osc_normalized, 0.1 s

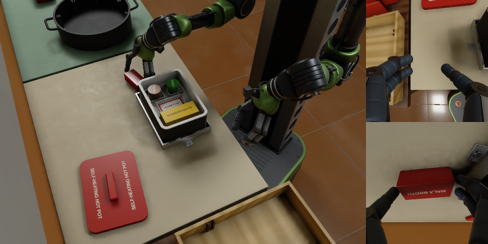R 412 -331 34, 43 -5 -90, 12 99 0, 93, tips 0 -56 145, 12 54 147, -12 55 147. L 451 154 172, 63 -10 -77, -47 -84 -27, 47, tips 0 32 145, 12 -31 146, -12 -31 147. Base. Camera 983 417 947, -46 -41 -79, -67 74 0

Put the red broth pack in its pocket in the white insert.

[0.002, 0.000, 0.001, 0.000, 0.000, 0.000, -0.48, 0.000, 0.000, 0.000, 0.000, 0.000, 0.000, 0.000, 0.000, 0.000, 0.000, 0.000, 0.000, 0.000, 0.000, 0.000, 0.27, 0.000, 0.000, 0.000, 0.000, 0.000, 0.000, 0.000, 0.000, 0.000, 0.000, 0.000, 0.000]
